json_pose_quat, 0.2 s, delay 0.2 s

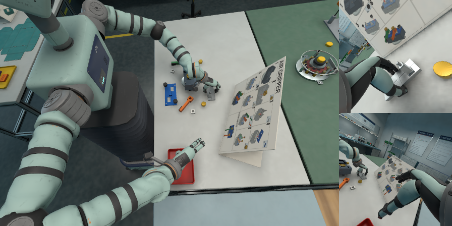R 387 -307 1086, 14 50 -85, 88 32 34, 81, tips 13 -10 103, 18 89 104, 3 90 105. L 544 70 872, 0 0 -100, -100 2 0, 45, tips 13 -11 104, 18 -68 105, 3 -68 105. Base. Camera 381 -484 1714, -8 46 -88, 99 -4 -12
{"right": {"position": [0.387, -0.307, 1.086], "rotation": [0.079, -0.520, -0.810, -0.261], "gripper": 0.081, "thumb": [0.013, -0.010, 0.103], "index": [0.018, 0.089, 0.104], "middle": [0.003, 0.090, 0.105]}, "left": {"position": [0.544, 0.070, 0.872], "rotation": [0.001, -0.700, 0.714, 0.000], "gripper": 0.045, "thumb": [0.013, -0.011, 0.104], "index": [0.018, -0.068, 0.105], "middle": [0.003, -0.068, 0.105]}, "base": [0.000, 0.000, 0.000]}

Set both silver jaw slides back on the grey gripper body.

{"left": {"gripper": 0.020, "thumb": [0.014, -0.031, 0.101], "index": [0.018, -0.055, 0.103], "middle": [0.003, -0.061, 0.104]}}
